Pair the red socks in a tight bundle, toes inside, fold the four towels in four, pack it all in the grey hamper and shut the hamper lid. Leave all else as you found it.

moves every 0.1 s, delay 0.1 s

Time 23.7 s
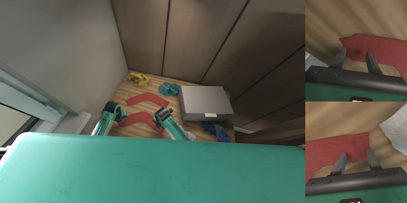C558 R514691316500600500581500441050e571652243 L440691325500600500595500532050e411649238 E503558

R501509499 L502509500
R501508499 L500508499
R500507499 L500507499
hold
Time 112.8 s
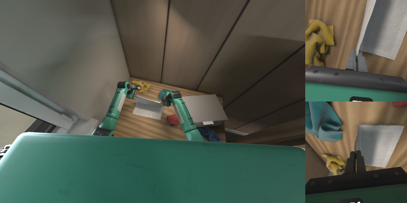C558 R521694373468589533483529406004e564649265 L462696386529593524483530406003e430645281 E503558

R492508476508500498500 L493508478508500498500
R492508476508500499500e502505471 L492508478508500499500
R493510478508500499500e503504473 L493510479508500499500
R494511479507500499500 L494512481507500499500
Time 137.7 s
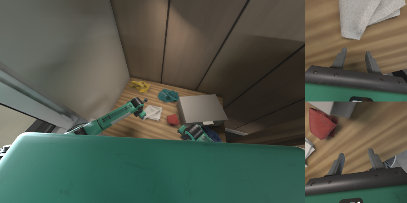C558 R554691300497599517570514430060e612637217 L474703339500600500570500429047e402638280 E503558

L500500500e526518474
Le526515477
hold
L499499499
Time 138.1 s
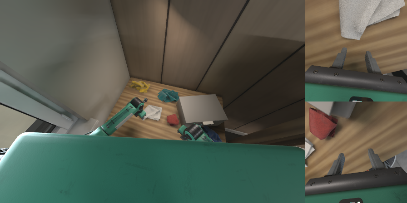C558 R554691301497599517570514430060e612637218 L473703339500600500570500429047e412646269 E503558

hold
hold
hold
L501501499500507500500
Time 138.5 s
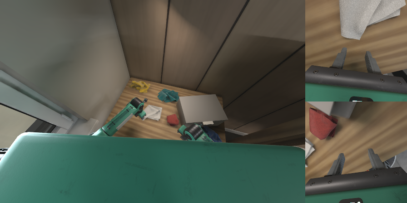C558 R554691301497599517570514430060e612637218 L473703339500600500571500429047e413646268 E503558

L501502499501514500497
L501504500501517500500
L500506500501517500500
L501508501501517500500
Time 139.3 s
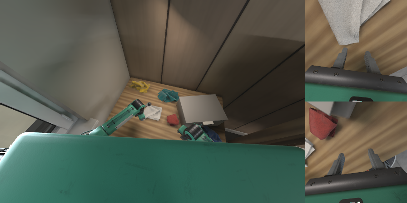C558 R554691301497599517570514430060e612637217 L475708340500600502537502407044e409644273 E503558

L502513502502516500500
L503516502502516500500
L503518503502515500500
L503518502502513500500
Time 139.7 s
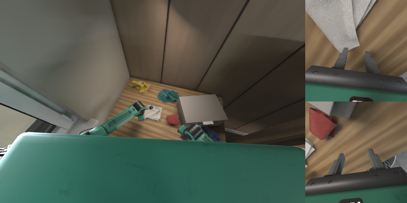C558 R554691301497599517570514430060e612637217 L476714341500600504514504401041e409642276 E503558

L502517500502509500500
L500514500502505501500
L499512499
L500510499500500500500
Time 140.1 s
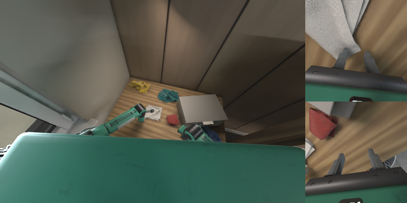C558 R554691301497599517570514430060e612637217 L476721341500600507500507400041e410642277 E503558

L500508499
L500504500
hold
L499502499
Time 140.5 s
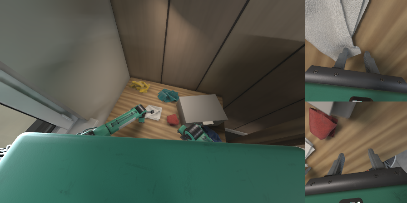C558 R554691301497599517570514430060e612637218 L477724342500600507499507400040e411643278 E503558

hold
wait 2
L499502500499500500493
L499502501
L499502502500500500491
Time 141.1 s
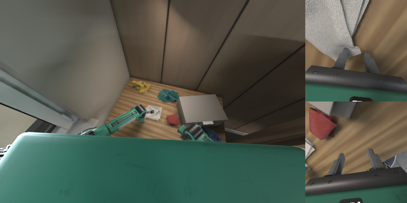C557 R554691301497599517570514430060e612637218 L477724342500600507499507400037e411643278 E503558

L499502502
L499502501499500500490
L499502502499500500490
L499502501499500500495
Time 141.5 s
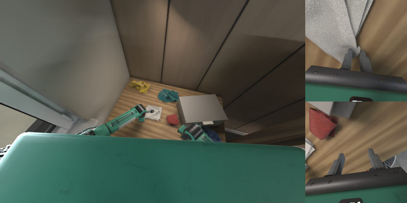C557 R554691301497599517570514430060e612637218 L477724344500600508499508400018e411642278 E503558

L499502502
L499502502499500500494
L499503503499500500494
L499503501
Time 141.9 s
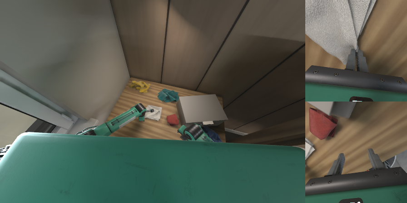C557 R554691301497599517570514430060e612637218 L476724345500600507499507400005e412642279 E503558

hold
L499503500500500500495
hold
hold
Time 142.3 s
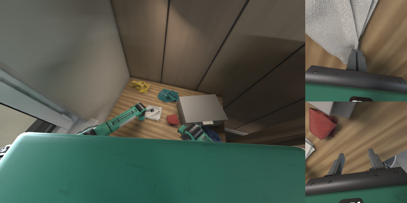C557 R554691301497599517570514430060e612637218 L477724346501600507499507400002e412642280 E503558

L500494499502498501500
L502485500504496501500
L505480500505494500500
L508480500505494500500
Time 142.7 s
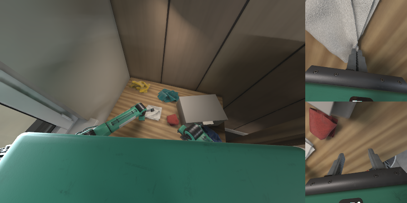C558 R554691301497599517570514430060e612637218 L477721345500600510502510401002e411642279 E503558

L511482500505493501500
L515483501505492501500
L519485502505491501500
L522487502505490501500
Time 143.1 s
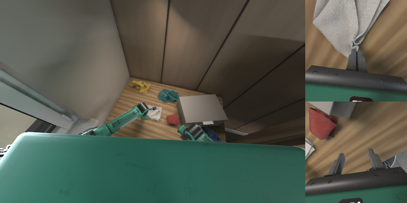C558 R554691301497599517570514430060e612637218 L482714346498599517511517402002e413643278 E503558

L524490501506490501500
L524493501506490502500
L524497501505491502500
L525500502505491501500
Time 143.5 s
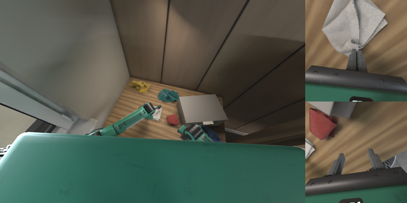C558 R554691301497599517570514430060e612637217 L491710347493597524524525406002e422645277 E503558

L524503502505490501500
L524504501506490502500
L522505500505491502500
L519507499505492502500
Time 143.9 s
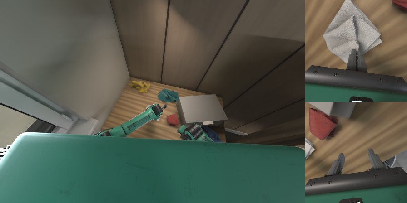C558 R554691301497599517570514430060e612637217 L501711348487595529536532412002e434646278 E503558

L515509498504493501500
L512511497504495501500
L509514497503496502500
L507515497503497502500
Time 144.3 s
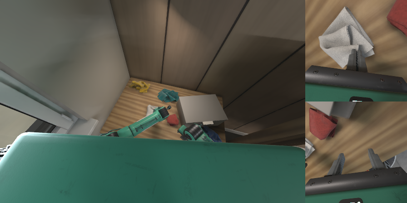C558 R554691301497599517570514430060e612637217 L508715348481593533543538418002e443646277 E503558

L504509498
hold
hold
hold
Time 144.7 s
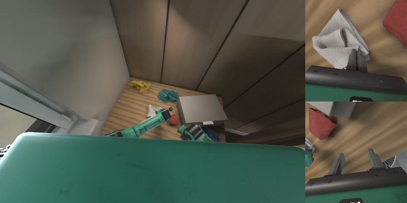C558 R554691301497599517570514430060e612637217 L511719347479591535545541420002e448646277 E503558

R498499499502498500500 L494488502499497496500
R497498498504496500500 L489476504498494492500
R497497498504495500500 L486469506498493489500
R496496499504495500500 L487469505499494489500
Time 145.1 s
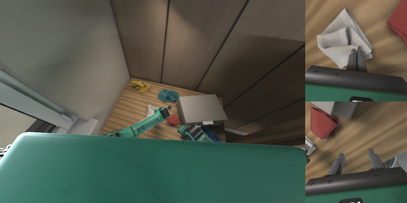C558 R553691300496598519572516432060e613637217 L509714348482593533550537422002e444646276 E503558

R496496499506494499500 L487469506500493488500
R496496500508493500500 L487469507500492488500
R495495500509492500500 L487468506501491487500
R499496499510491499500 L488466505502491486500
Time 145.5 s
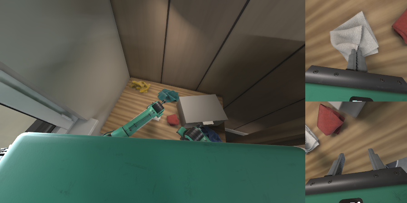C558 R552689301494596527577521440060e616635215 L504702351495595531563527427002e436648273 E503558

R501496499511490499500 L490465504503490486500
R505500497500500501500 L505498497500500501500 B500500500
L511512494 B500500500
R506501496499501501500 L509508495500503505500
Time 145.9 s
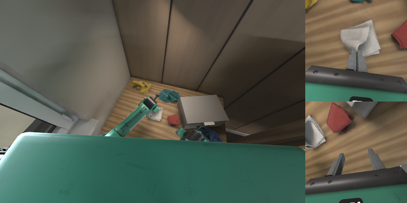C558 R552688301493594534581526447060e620633212 L502692352506595532572518433002e434648269 E503558

hold
L504499497
R504500498
Re493505499
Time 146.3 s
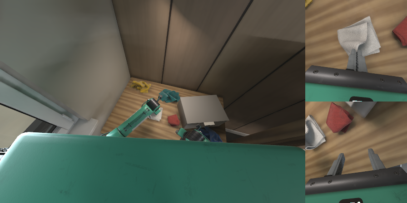C558 R552688301492594533580526446060e620633212 L503695351503595532570521431002e435648270 E503558

R503499498e488506495
Re487506492
hold
R502499499e487506492
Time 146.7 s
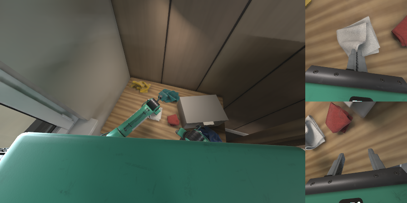C558 R551688301492594533581525446060e617634212 L502695352503595532570521431002e434648270 E503558

Re488505492
hold
R499499500
hold
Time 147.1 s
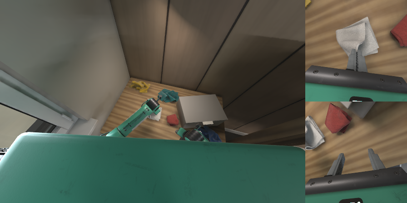C557 R549688302492594533580526447060e612635211 L501695353502595532570521431002e431648272 E503558

E493499
E473495
E444490
E412484
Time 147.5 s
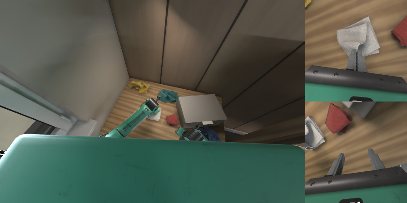C557 R548688303491594533582526449060e613635214 L498695352502595532572521433002e431648269 E501558

E382479
E358475
E341472
E334470
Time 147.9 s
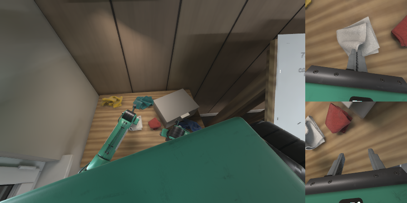C553 R516690316478594526596526487060e612637261 L449696340488595530593521469002e423649236 E477553

E335470
E346472
E365476
E392481
